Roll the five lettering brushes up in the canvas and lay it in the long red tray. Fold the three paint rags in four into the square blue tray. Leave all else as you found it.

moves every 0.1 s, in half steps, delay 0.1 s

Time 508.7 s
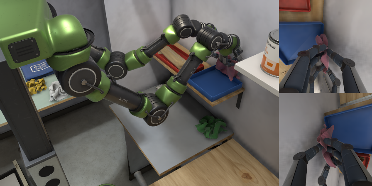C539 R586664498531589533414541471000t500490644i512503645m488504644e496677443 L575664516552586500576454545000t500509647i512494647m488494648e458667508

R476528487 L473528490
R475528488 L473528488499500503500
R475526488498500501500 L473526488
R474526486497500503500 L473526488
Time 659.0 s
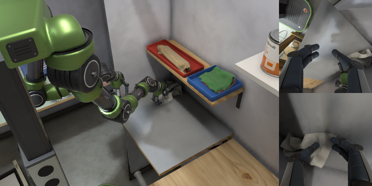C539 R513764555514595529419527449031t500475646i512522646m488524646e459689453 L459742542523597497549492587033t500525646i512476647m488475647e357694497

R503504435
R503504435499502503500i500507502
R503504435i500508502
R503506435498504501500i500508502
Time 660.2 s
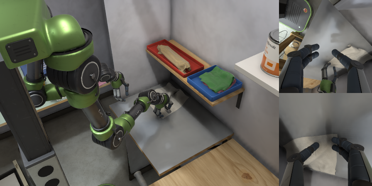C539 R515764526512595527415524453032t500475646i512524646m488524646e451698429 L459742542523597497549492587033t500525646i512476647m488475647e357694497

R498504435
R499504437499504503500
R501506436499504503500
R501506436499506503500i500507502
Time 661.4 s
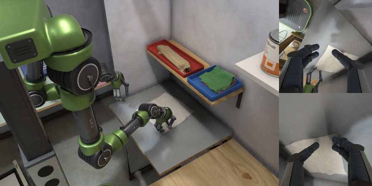C539 R515764499511596525410520461033t500475646i512526647m488524646e440699410 L459742542523597497549492587033t500525646i512476647m488475647e357694497

R495504438497510503500
R494504441497510503500
R495504449499508503500i500504501
R496504457498506501500
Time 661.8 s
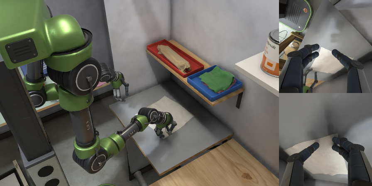C539 R515764490510597523408518466033t500475646i512526647m488524646e436699406 L459742542523597497549492587033t500525646i512476647m488475647e357694497

R498504469498504501500
R497504480i500503501
R498504488500502500500
hold
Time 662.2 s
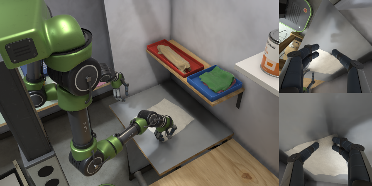C539 R515764485510597522407517468033t500475646i512526647m488524646e434699405 L459742542523597497549491587033t500525646i512476647m488475647e357694497

Ri500503501
hold
Ri500502501 L501500497501500502500
L508506493501504504500
Ri500502500 L519512487501510508500
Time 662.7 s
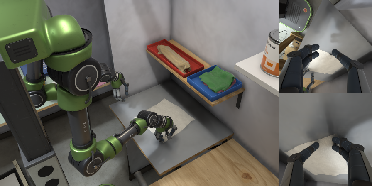C539 R515764485511597523407517469033t500475646i512525647m488524646e434699404 L459742542522598497549492587033t500525646i512476647m488475647e358694498

L531522479501516510500
L539528473503520514500
R499502498 L543532472503522516500
L544532470503524516500
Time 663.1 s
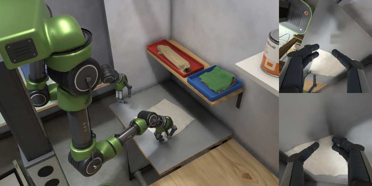C539 R515764485511597523407517469033t500475646i512525646m488524646e434699404 L463746539516599496556494582033t500525646i512476647m488475647e363696502

Ri500502501 L546532469503524516500
L546534467503524516500
L546534469505524515500
L544534470505522515500
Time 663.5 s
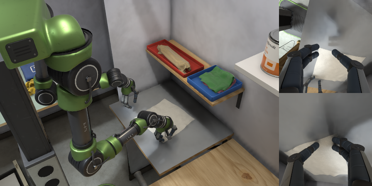C539 R515764485510597523407517469033t500475646i512525646m488524646e434699404 L471751534506600497567498574033t500525646i512476647m488475647e372698506

Ri500501501 L541538471505520513500
L537542472501516510500
L527546476500510506500
L520546478
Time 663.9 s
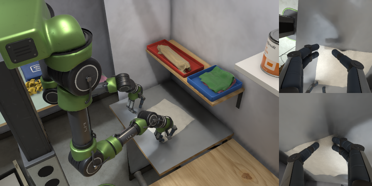C539 R515764485510597523407517469033t500475646i512525647m488524646e434699404 L477758530499600499575502566033t500525646i512476647m488475647e380699508

L514540485
L509532488
L506520492
Ri500501501
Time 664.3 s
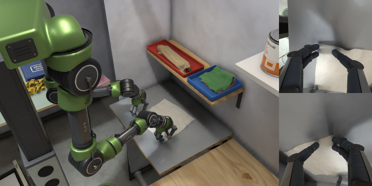C539 R515764485510597523407517469033t500475646i512525647m488524646e434699404 L480764527498600499576502566033t500525646i512476647m488475647e382699508

hold
hold
hold
L497502499
R499504498 L497506499
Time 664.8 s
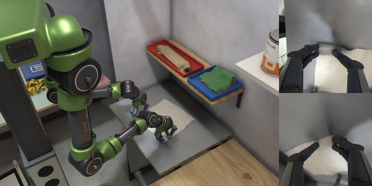C539 R515764485510597523407517469033t500475646i512525647m488524646e434699404 L480765527498600499576502566033t500525646i512476647m488475647e382699508

L497508499
L500508500
hold
Ri500501500
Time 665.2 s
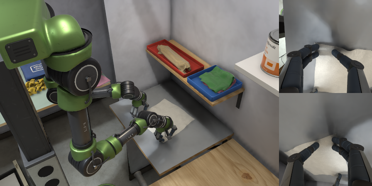C539 R514764485510597523407517469033t500475646i512524647m488524646e434699404 L480766527499600499576502566032t500525645i512476647m488475647e382699508

R497504497498498501500i500501500 L495506498
R492506494496498501500 L492504494501502502500
R484506491492496503500 L486504490499506503500t500502501
R474504486488494502500i500502501 L478504486499508503500
R468504481486492503500 L473504484498508501500t500501500
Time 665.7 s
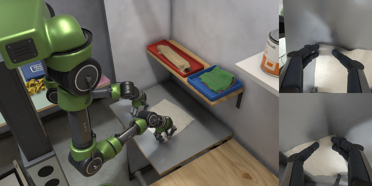C539 R513765484509597520407516467031t500475646i512522646m488524646e434699404 L480765526498600500577502564033t500526646i512476647m488475647e381699508

R466504480486492503500i500505502 L470504481498510501500
R464504481487492505500i500506502 L470504481498510501500
R464506483485492505500i500506502 L473504482499510503500t500499500
R464506481486492507500i500506502 L473504482499510503500
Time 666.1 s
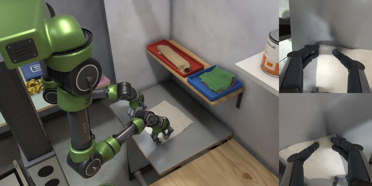C539 R508765481507599513408511462031t500475646i512522646m488524646e433698402 L476765524499600499580502560034t500527645i512476647m488475647e376699508

R466506480487494507500i500507502 L474506481499510503500t500498500
R466506480489494506500 L473506482498510501500
R466504480489494506500i500508502 L473506482498508501500
R466504480489494506500i500508502 L473504482499508503500
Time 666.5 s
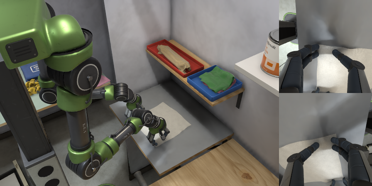C539 R503765478503600507409506458032t500475646i512522646m488524646e432698400 L472766521499600499583502556034t500526645i512476647m488475647e372698508

R463506479489494506500i500508502 L471504483
R466506480491496505500i500507502 L471506483t500498501
R465504478491496505500 L471506483
R466504480 L471506483
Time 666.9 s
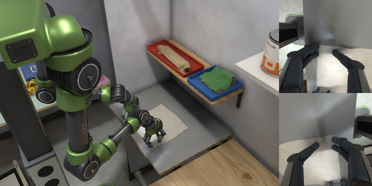C539 R497766475500600501411500455033t500475645i512525647m488524646e431698398 L468765518498600499584502554033t500525646i512476647m488475647e368698508

R463504479497498503500 L471506483
R465504478t500499500 L471506483t500499500
R465504478 L469506485
R465504478i500505501 L471506485
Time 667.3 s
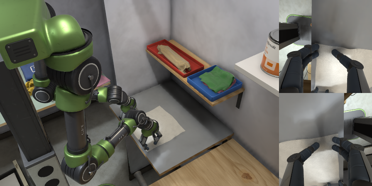C539 R493766472499600499411499455033t500475645i512526647m488524646e429697394 L465765516498600499584502554032t500525646i512476647m488475647e365697509

R467504480 L474506486
R470504481i500504501 L475504488
R476504485t500498501 L479506488t500501500
R482504490 L484506491
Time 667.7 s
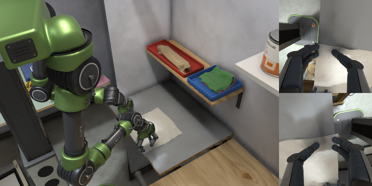C539 R488766469499600499411499455034t500475645i512527648m488524646e428695389 L461765514498600499584502554032t500525646i512476647m488475647e362696510

Ri500498499
Ri500496498
Rt500501500i500496499
hold
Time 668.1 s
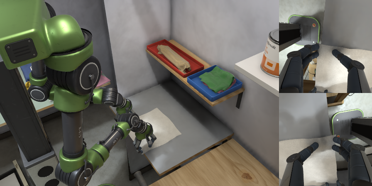C539 R487766469499600500411499455035t500473646i512525647m488524646e427695388 L460765513498600499584502554033t500526645i512476647m488475647e361696510

Lt500499500
R497504497t500502500
R494504496 L493504498
R491506493 L490504495
R488504491 L487506494
R487504492 L487506494500500500500
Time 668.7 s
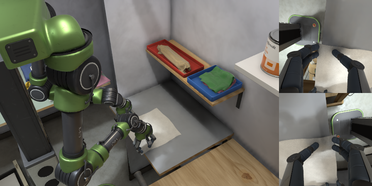C539 R486766468499600500411499455034t500474646i512525647m488524646e427695387 L459765513498600499584502554033t500526645i512476647m488475647e360696510

Rt500502500
hold
hold
L496504499
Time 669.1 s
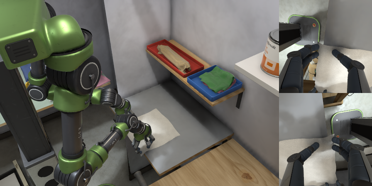C539 R485766468499600499411499455032t500475646i512525647m488524646e427694386 L458766512499600499584501554033t500526645i512476647m488475647e359696511

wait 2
R492502494502500495500t500502499i500498499 L490502497502502495500t500499500i500502500m500502500
R488500489508500487500t500507498i500494498m500496499 L485500495508502487500t500494498i500506498m500506498
R482496485515500476500t500502500i500499500m500499500 L478496491515502478500t500498500i500502500m500502500
R480490484519498468500t500506498i500495499m500495499 L475490488521502469500t500493499i500505499m500505499
